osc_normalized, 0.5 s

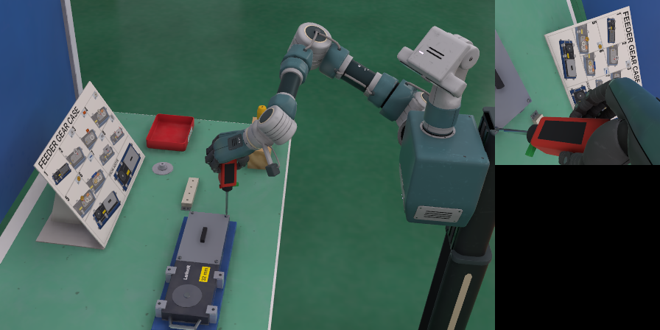R 548 -17 231, 12 -48 -87, 97 25 0, 37, tips 14 18 124, 21 69 125, 4 71 125, -12 73 122, -28 68 109. Base. Camera 387 1287 1236, 7 -79 -60, -99 -11 3

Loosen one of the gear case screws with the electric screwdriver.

[0.000, 0.000, -0.060, 0.000, 0.000, 0.000, 0.55, 0.007, 0.000, 0.000, 0.000, 0.000, 0.000, 0.000, 0.000, 0.000, 0.000, 0.000, 0.000, 0.000, 0.000, 0.000, 0.000, 0.000, 0.000]
